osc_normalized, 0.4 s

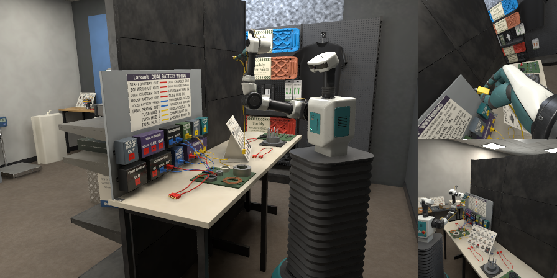R 341 -428 1532, 65 -64 -42, -66 -74 11, 5, tips 16 32 124, 16 58 126, 7 45 63, -10 43 56, -22 42 51. Base. Camera 1091 1351 1453, -29 -93 -21, -95 30 -2

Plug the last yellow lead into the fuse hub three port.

[-0.008, 0.001, 0.000, 0.000, 0.000, 0.000, 1.00, 0.007, -0.004, 0.005, 0.000, 0.000, 0.000, 0.000, 0.000, 0.000, 0.000, 0.000, 0.000, 0.000, 0.000, 0.000, 0.000, 0.000, 0.000]
